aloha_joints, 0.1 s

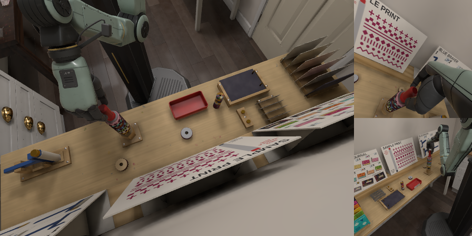R joints 98 17 126 16 -108 -16, 82 -501 276, 0 0 -100, 31 -95 0, 17, tips 19 30 149, 21 79 151, 8 53 85, -13 49 76. Torso joints 702. Base. Camera 359 -653 740, -12 34 -93, 97 22 -4
[1.713, 0.294, 2.192, 0.285, -1.876, -0.286, 0.15, 0.019, 0.030, 0.149, 0.021, 0.079, 0.151, 0.008, 0.053, 0.085, -0.013, 0.049, 0.076, 0.702, 0.000, 0.000, 0.000]

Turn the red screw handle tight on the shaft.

[1.712, 0.294, 2.193, 0.284, -1.877, -0.285, 0.12, 0.006, 0.034, 0.149, 0.034, 0.076, 0.151, 0.008, 0.053, 0.084, -0.013, 0.049, 0.075, 0.702, 0.000, 0.000, 0.000]
